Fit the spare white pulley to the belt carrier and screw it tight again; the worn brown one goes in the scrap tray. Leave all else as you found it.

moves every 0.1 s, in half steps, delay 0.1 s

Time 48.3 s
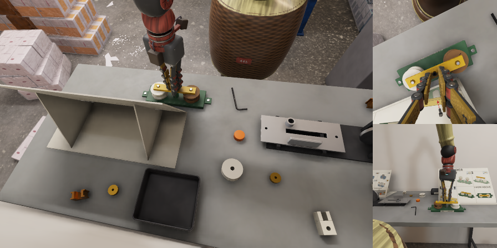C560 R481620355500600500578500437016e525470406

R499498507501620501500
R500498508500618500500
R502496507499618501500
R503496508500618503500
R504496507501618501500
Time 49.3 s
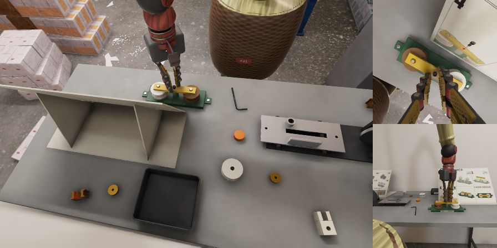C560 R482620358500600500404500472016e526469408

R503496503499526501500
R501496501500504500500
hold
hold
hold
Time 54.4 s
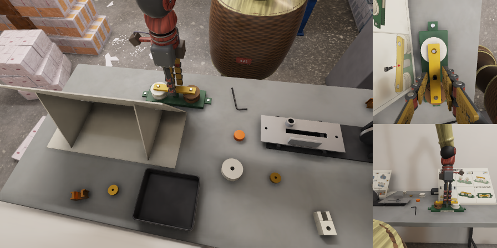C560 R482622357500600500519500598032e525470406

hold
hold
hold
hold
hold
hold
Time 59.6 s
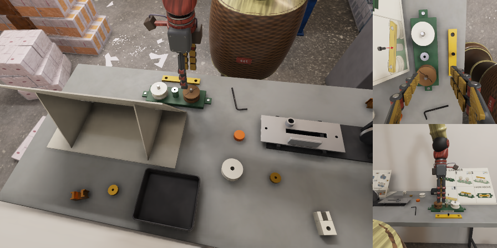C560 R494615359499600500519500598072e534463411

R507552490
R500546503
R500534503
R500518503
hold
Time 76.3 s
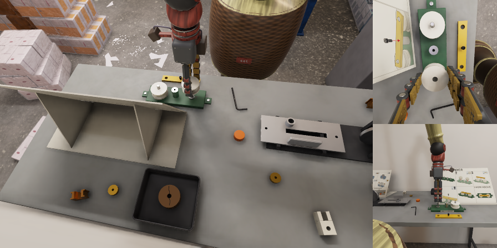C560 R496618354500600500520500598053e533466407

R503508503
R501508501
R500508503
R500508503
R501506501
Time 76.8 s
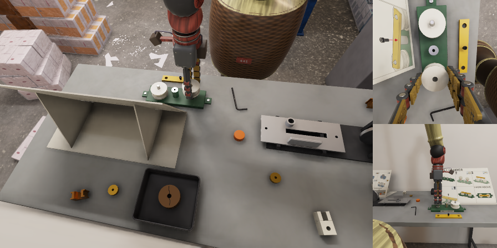C560 R496621354500600500520500598053e532467406

R501506501
R501508501
R501510501
R501508501
R500508503
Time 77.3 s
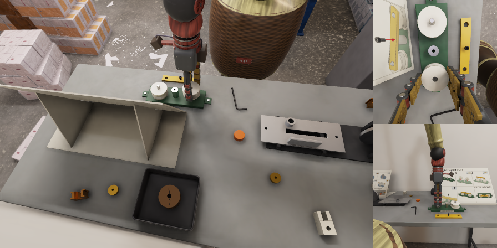C560 R496623354500600500520500598053e531469404

R500508503
R501508501
R501508501
R501508501
R500506503
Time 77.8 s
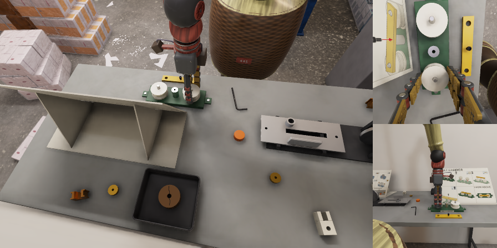C560 R496627354500600500520500598053e530470403

R501502501
hold
hold
R500500503500500500517
hold
hold
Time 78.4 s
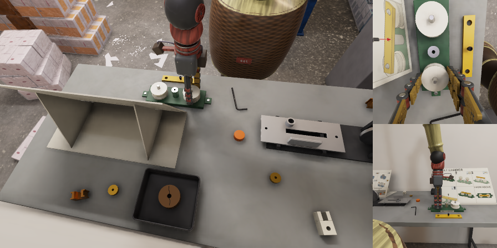C560 R496628354500600500520500598053e530471402

hold
hold
hold
R501496501
hold
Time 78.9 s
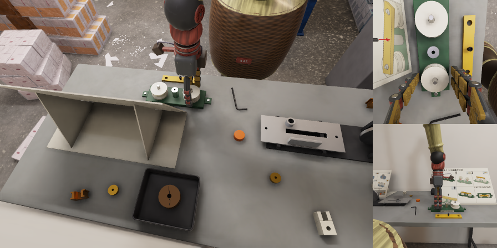C560 R496628354500600500520500598070e529471402

R501484501
R501460501
R497442511500500500468
R489436531
R478450554
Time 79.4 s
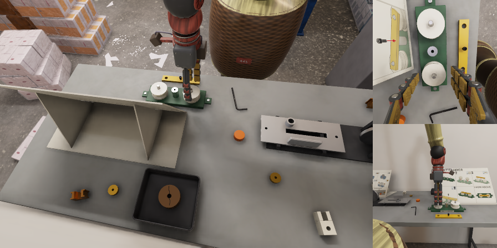C560 R496620356500600500520500598070e532467406

R466474575
R463502584
R464518580
R477530558
R490538530
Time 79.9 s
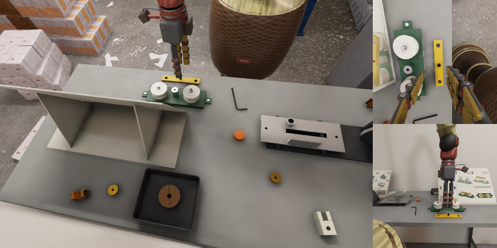C560 R487618375501600499520500598046e531463417

R499534507
R501516501
R501500501
hold
hold
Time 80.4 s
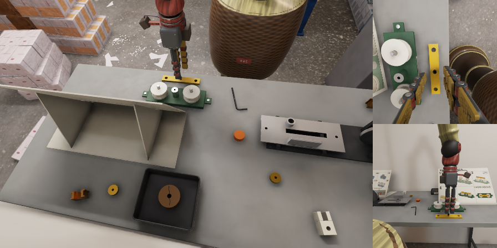C560 R486624376500600500520500598038e527466416

hold
hold
R504498499
hold
hold
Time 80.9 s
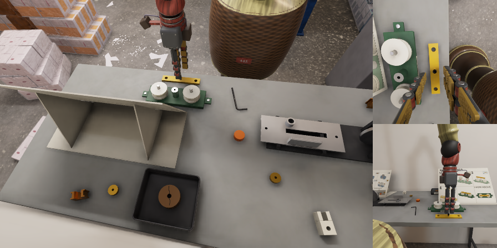C560 R487624376500600500520500598038e527466415

hold
R500510503500498500497e486506486
R500524503e480514480
R500534500e477522478
R501534501e480524480
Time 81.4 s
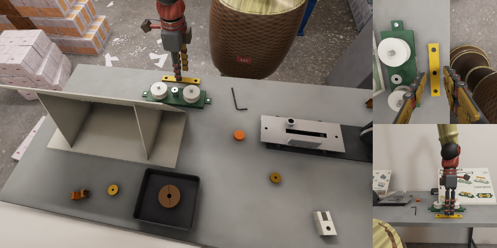C560 R486626376500600501519499598038e525467413

R503528503e483520483
R503520503e486516486
R501508501e491508492
R501500501e496504496
Re497502497
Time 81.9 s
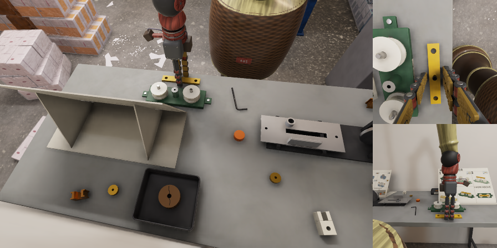C560 R486634376500600501519499598035e522471410

hold
R501496501499500501465
hold
R501498501
hold
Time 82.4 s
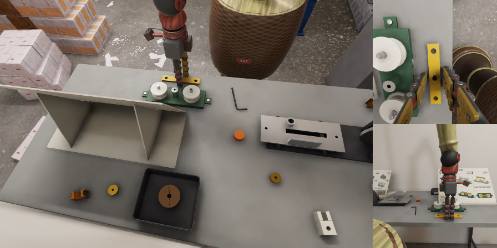C560 R486634376500600500519500598034e522471410

hold
hold
hold
hold
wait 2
R501480501
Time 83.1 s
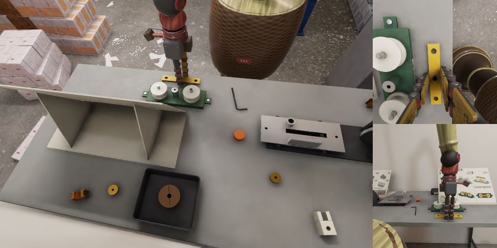C560 R486634376500600500519500598023e522471410

R501462501
R501444501
R503432500
R498422487
R495424470
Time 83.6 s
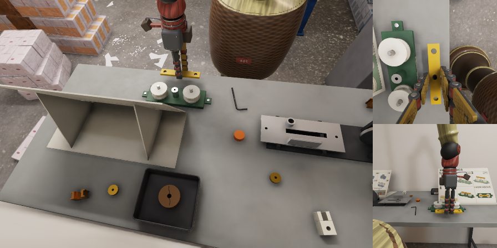C560 R487624376499600500519501598023e527465415

R491450444
R486478425
R485498424
R486506439
R494514466
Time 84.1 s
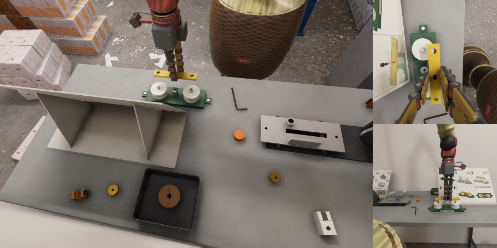C560 R484614361500600501519499598023e529464412

R500518489
R503512500
hold
hold
hold
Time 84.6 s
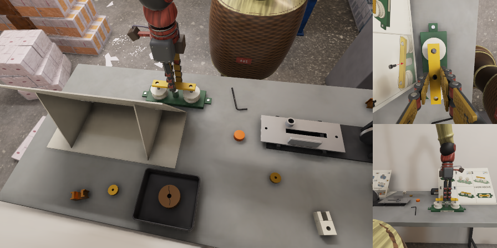C560 R483618357500600500519500598023e527467408

R501498501
R503500503
R503504503
R501506501
R501506501
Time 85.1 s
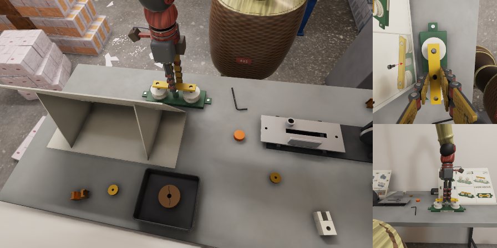C560 R483619357500600500519500598023e526468407

R501504501
R503504503
R503506503
R501506501
R501504501
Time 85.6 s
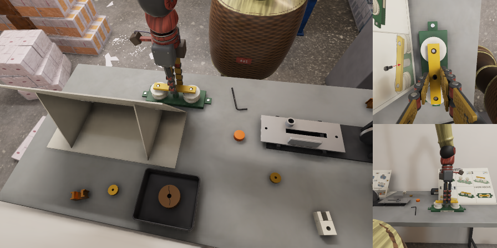C560 R483622357500600500519500598023e525469406

R501500501
hold
hold
R501498501500500500510
R501498501500500500507
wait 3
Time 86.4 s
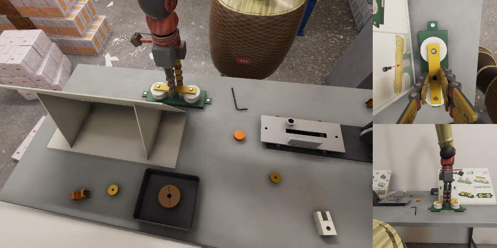C560 R483622357500600500519500598024e525470405

hold
R501494501
R501488501
R501484501
R501484501
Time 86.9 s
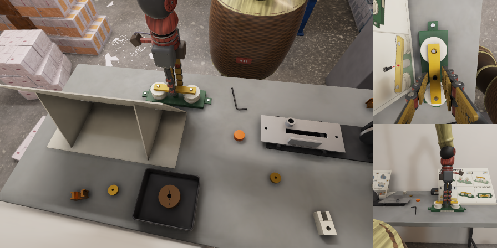C560 R483622357500600500519500598031e525469406

R503488503500476500486
R506492506501436499500
R507498507501406499500
R509500506499394499500
R507500504499416499500
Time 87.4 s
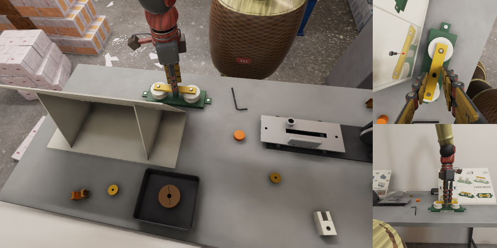C560 R483620357500600501479499598030e526468407

R504498504500458500500
R501498501500490500482
R501498501
hold
hold
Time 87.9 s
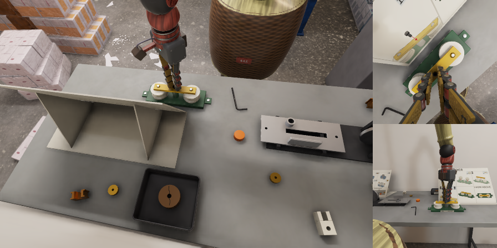C560 R484620358500600500444500583009e526468407

hold
hold
hold
hold
R504496499500548500500
R504496496500598500500
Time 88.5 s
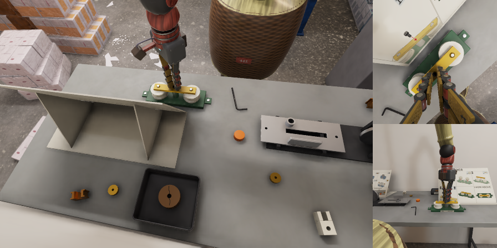C560 R484620358500600500447500585009e526468407

R503496494499618501500
R503496494499620501500
R500496494500620500500
R499496496500620500500
R497496497501620501500
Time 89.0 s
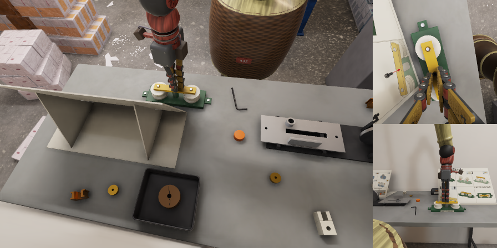C560 R484621356500600500550500587009e526469406

R497496497501620501500
R496496499500620500500
R496496501499622501500
R496496501500622503500
R497496503501620501500
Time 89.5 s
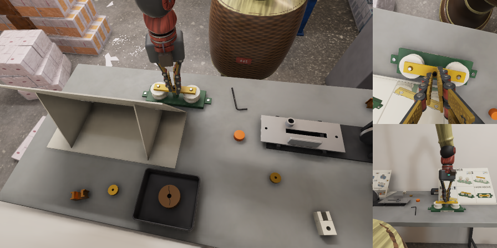C560 R482621355500600500600500504009e525469406

R497496506500620500500
R497496506500620500500
R499496507501620501500
R500496508501620501500
R502496507501620501500
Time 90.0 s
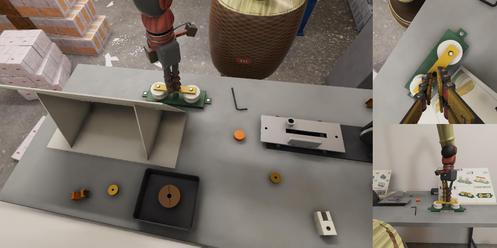C560 R481621356500600500539500408009e525469406

R503498508500620500500
R504498507500620500500
R507498507501620501500
R507498507501620501500
R509498506500620500500
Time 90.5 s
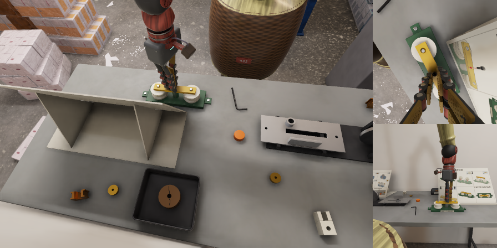C560 R481621358500600500444500417009e525469407

R510498504500622500500
R509498503500622500500
R510498501500620500500
R508498500500612500500
R506498500500570500500
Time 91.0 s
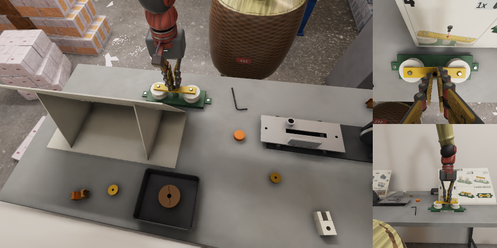C560 R483621358500600500403500524008e526468407

R504498501500526500510
R503498500500504500507
hold
hold
R501496501
